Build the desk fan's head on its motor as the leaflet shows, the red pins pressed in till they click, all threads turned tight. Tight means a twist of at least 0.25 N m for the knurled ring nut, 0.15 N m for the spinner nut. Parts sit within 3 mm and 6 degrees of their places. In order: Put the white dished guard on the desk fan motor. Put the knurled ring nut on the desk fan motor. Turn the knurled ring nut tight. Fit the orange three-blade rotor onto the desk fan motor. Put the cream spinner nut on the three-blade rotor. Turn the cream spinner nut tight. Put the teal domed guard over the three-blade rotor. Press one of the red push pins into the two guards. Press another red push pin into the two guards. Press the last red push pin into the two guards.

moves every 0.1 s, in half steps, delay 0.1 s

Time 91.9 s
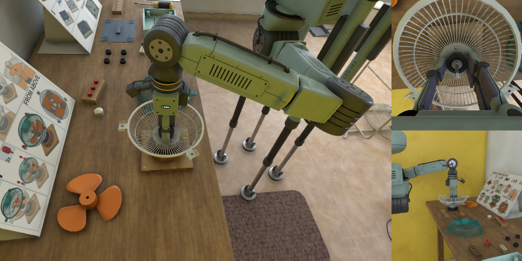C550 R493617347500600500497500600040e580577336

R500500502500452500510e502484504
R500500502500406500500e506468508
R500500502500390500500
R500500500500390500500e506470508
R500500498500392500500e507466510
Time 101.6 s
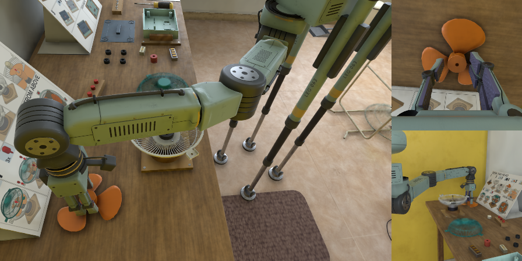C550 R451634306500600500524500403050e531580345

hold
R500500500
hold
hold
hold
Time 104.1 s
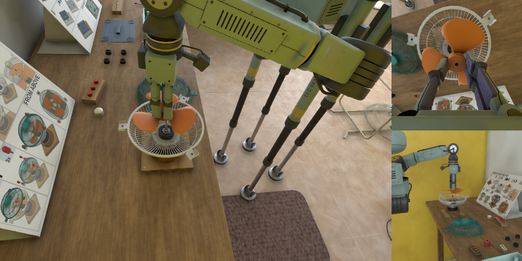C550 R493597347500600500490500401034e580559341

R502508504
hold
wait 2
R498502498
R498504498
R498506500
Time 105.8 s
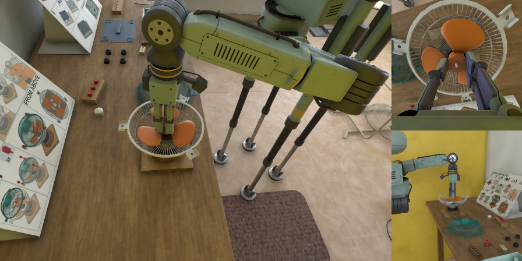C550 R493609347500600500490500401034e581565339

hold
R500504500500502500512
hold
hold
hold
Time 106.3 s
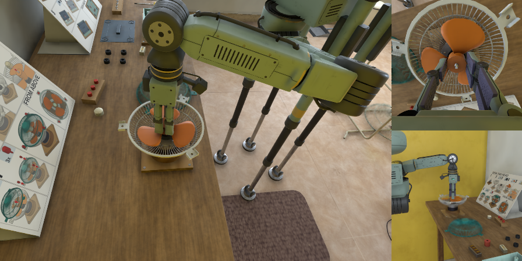C550 R493610347500600500489500401041e581566339

hold
hold
R498486500500498500500
R498462500
R488450507500492500500e484468509
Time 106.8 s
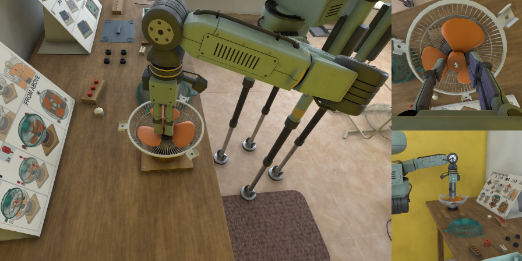C550 R492606347500600500490500401046e581564339

R473456515500482500500e469462512
R455472526500474500500e452468510
R440490535500468500500e438474511
R432504540500462500497e433478512
R434514539500460500500e435486511
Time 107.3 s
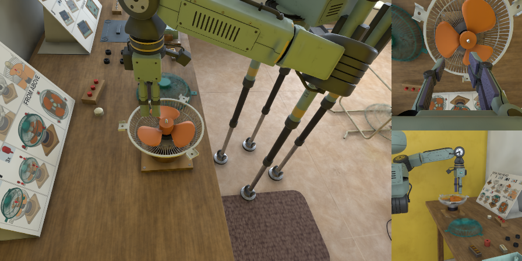C550 R481600353500600500512500401046e571557342

R438516537500462502500e436502507
R440520535500462502500e436520501
R440522533500462502500e438518505
R442524533500462500500e443506513
R444526533500462500500e445500517
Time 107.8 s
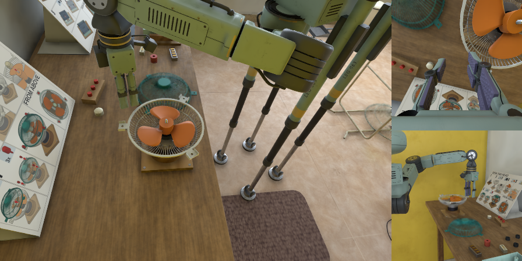C550 R464605363500600501547500412043e553558344

R444528533500460502500
R444530533498462502500e445516515
R444532533498462502500e440534511
R442538533500462502500e441532515
R442544533500462500500e443520523
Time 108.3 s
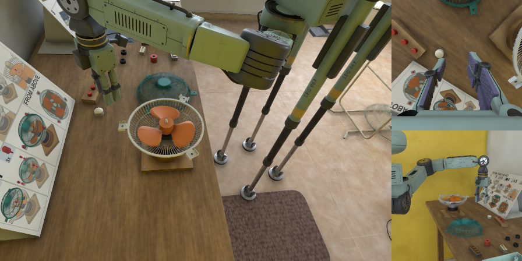C550 R448613372500600500576500435043e536562348

R446548533500466500500
R459546524500474502500
R477536513500482502500
hold
hold
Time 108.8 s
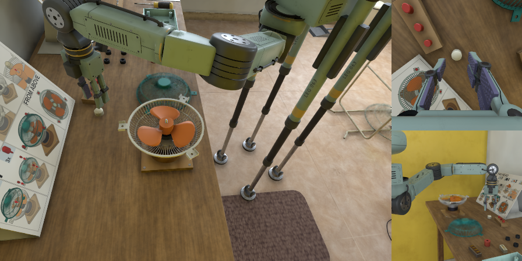C550 R437625379500600500590500456043e524568353

hold
R500500500
R500504500
R500516500
R500530498
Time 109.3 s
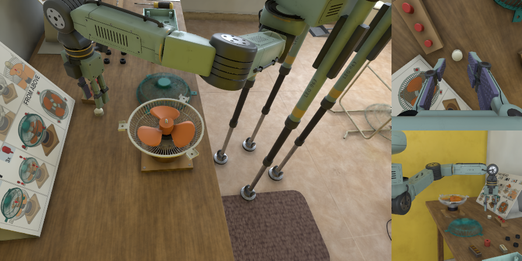C550 R437625379500600500590500456043e524568353

R500542498e500512496
R500548498
R500542498
R500532500
R500518500
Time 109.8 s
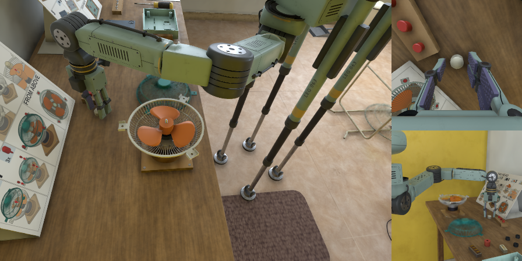C550 R437636378500600500590500456043e524572352

hold
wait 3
R500500500500500500478
hold
hold
hold
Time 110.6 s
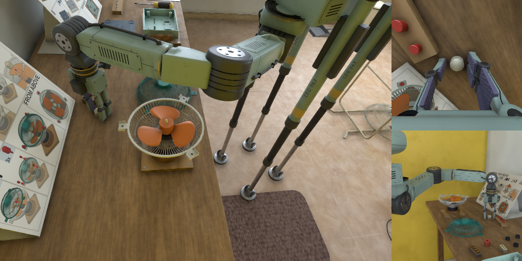C550 R437638378500600500590500456039e524574351

hold
R500500500500500500493
hold
hold
R500496500
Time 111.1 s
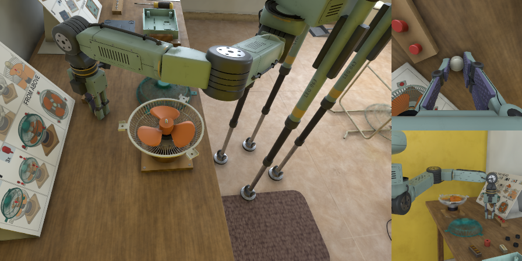C550 R437638378500600500590500456025e524574351

R502478500500498500500
R506454498500496500500
R519434489500490500500e524462497
R535424480500484500500e538454492
R551422471500482500500e551456485
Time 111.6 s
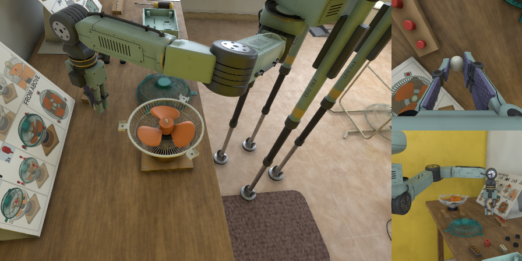C550 R439629377500600500591500460025e526569351

R560430467500480498500e559462483
R566438461500478498500
R570442458502476498500e567490474
R574448458502476498500e569498474
R576454456500476498500e575488482
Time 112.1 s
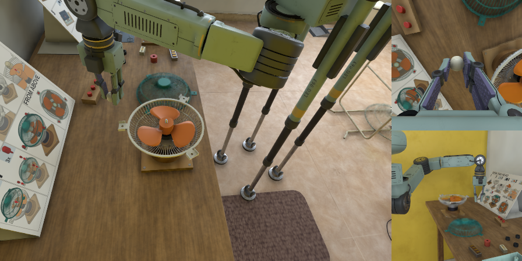C550 R458608367499600501598501481025e547560344

R580458456500476498500e579480488
R582462454500476498500e584482492
R582470452500478498500e584486494
R582478454500480498500e584490498
R576492456500482500500
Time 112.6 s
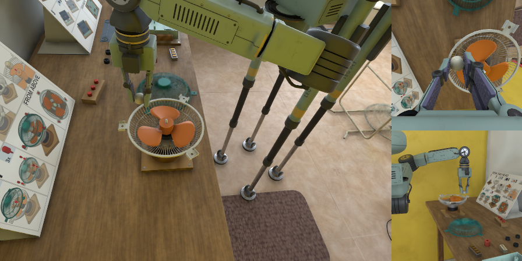C550 R478599356500600500600500501025e566556342

R564508463500486500500
R543524476502490498500
R523532487502492498500
R508522496
hold
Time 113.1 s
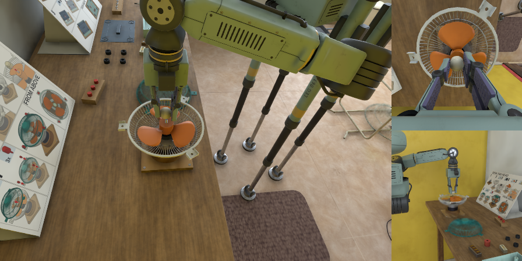C550 R493602347500600501599500514025e581559341

R500500500
hold
hold
R498500498
hold
R500504498
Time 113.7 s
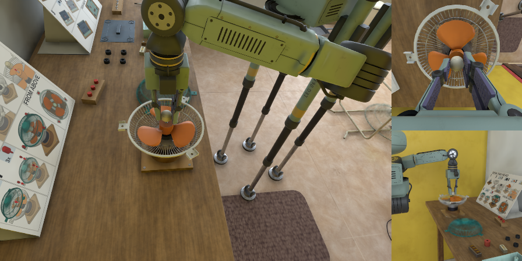C550 R493603347500600501599500514025e581559341

R500508498
R500512500
R500514500
R500512500
R500508500500508500500e500498500
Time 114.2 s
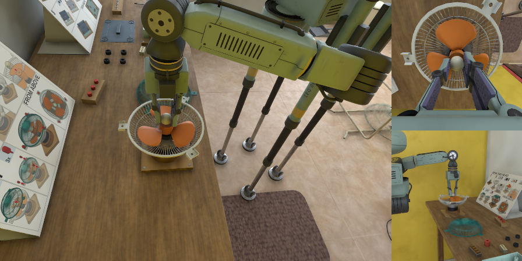C550 R493605347500600501599500514025e581560341

R500506500498544500500e498510496
R498504498500582500500
R498504498500602500500e491538486
R498504498500606500500e493526490
R498504498500606500500e500504498
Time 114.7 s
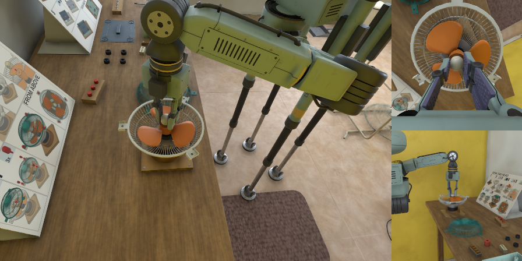C550 R493606347500600501584500445025e580566339

R498504498500606502500e500506498
R498504498500606502500e502496502
R498504498500608500500e500506498
R498504498500606500500e502506498
R498504498500606502500e502500500
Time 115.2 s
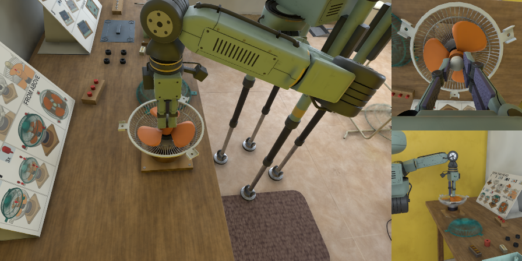C550 R493606347501600500509500400025e580566339

R498504498500604502500e502502500
R498504498500606500500e502496502
R498504498500606500500e498508498
R498504498502604500500e502500500
R498504498502606500500e500504498
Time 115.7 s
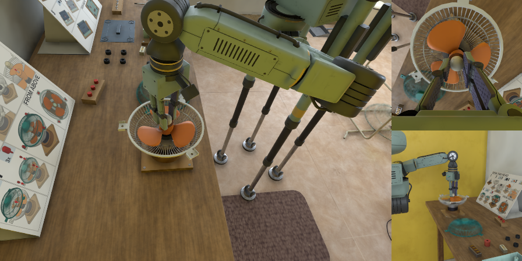C550 R493606347500600500415500447025e580566339

R498504500500604500500e502500500
R498504500500606500500e502500500
R498504500500606500500e500508498
R498504498500606500500e502500500
R498504498502604500500e500506498
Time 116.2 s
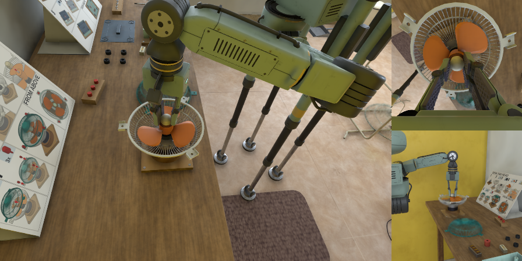C550 R493606347500600500406500533025e580566339

R498504500500604500500e502498500
R498504500500606500500e500500500
R498504500500604500500
R498504500500598500500e491532490
R498504500502560500500
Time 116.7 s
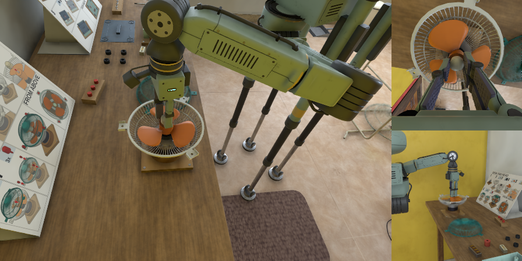C550 R493606347500600500475500597025e579568338

R498504500500522500500
hold
hold
R500504500500458500510e506488504
R500504500500414500500
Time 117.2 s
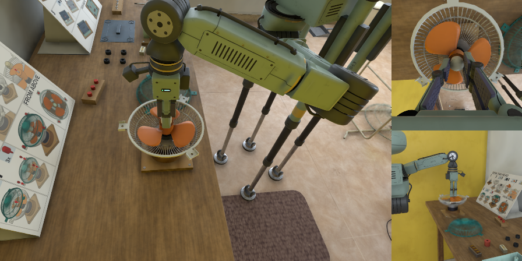C550 R493606347500600500489500599025e579570337

R498502500500400500500e511470509
R498500500500398500500e511460513
R500498500500400500500
R502498500500400500500e511466513
R500500500500398500500
